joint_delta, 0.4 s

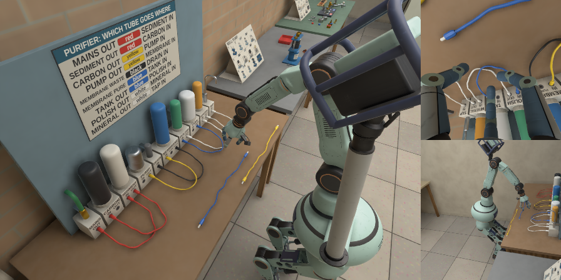R joints 8 7 123 2 20 -46, 439 -70 914, 33 -6 -94, 76 60 22, 46, tips 0 -52 147, 18 11 146, -18 11 146. Torso joints 204. Base. Camera 48 754 1766, 37 -63 -68, -86 -51 0

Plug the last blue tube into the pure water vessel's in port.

R514512473491605212501t500500500i500500500m500500500 B500500500
